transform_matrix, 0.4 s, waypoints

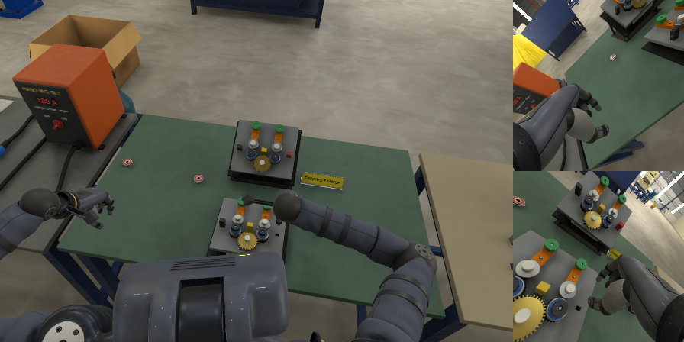R 534 -81 121, 2 0 -100, 100 -7 2, 19, tips 15 23 124, 15 71 126, 6 43 74, -10 40 66, -21 39 59. L 411 408 173, 1 0 -100, -98 17 -1, 17, tips 15 -25 125, 15 -69 126, 7 -43 74, -10 -40 66, -21 -39 59. Base. Camera -34 -47 938, 67 6 -74, 13 -99 4
right matrix: 0.068 0.997 0.023 0.534 0.998 -0.068 0.004 -0.081 0.005 0.022 -1.000 0.121; gripper: 0.019; thumb: 0.015 0.023 0.124; index: 0.015 0.071 0.126; middle: 0.006 0.043 0.074; ring: -0.010 0.040 0.066; little: -0.021 0.039 0.059
left matrix: -0.173 -0.985 0.006 0.411 -0.985 0.173 0.003 0.408 -0.004 -0.006 -1.000 0.173; gripper: 0.017; thumb: 0.015 -0.025 0.125; index: 0.015 -0.069 0.126; middle: 0.007 -0.043 0.074; ring: -0.010 -0.040 0.066; little: -0.021 -0.039 0.059
base: 0.000 0.000 0.000

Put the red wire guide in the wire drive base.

right matrix: 0.041 0.999 0.001 0.584 0.999 -0.041 0.003 -0.216 0.003 0.001 -1.000 0.079; index: 0.014 0.071 0.126; middle: 0.006 0.044 0.074; ring: -0.010 0.040 0.065; little: -0.021 0.040 0.059
left matrix: -0.173 -0.985 0.006 0.411 -0.985 0.173 0.003 0.409 -0.004 -0.006 -1.000 0.173; thumb: 0.015 -0.024 0.125; index: 0.016 -0.069 0.126; little: -0.021 -0.040 0.058
